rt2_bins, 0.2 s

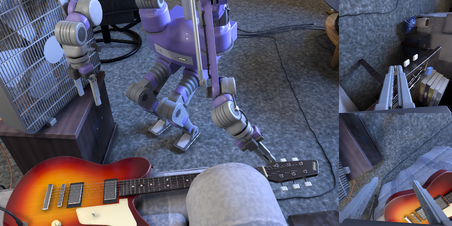R 536 69 200, 0 0 -100, 0 100 0, 80. L 278 647 32, -27 64 -72, -53 53 66, 6. Camera 962 802 828, -56 -49 -67, -63 78 -4

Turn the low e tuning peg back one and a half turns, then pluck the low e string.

0 128 128 128 128 128 128 0 127 129 129 93 93 131 239
